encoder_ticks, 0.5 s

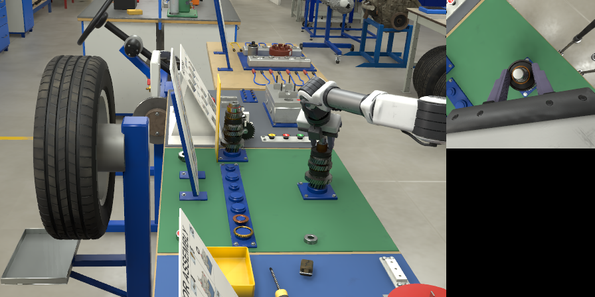R joints -49 101 93 115 50 65 64, 615 -178 157, -30 -49 -82, -86 51 0, 41. Torso joints 686. Base. Camera 1024 1284 748, -8 -92 -38, -100 7 4
1494,3197,3107,3355,2611,2784,2782,41,686,0,0,2048

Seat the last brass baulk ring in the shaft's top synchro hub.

1456,3193,3092,3312,2595,2834,2822,62,686,0,0,2048
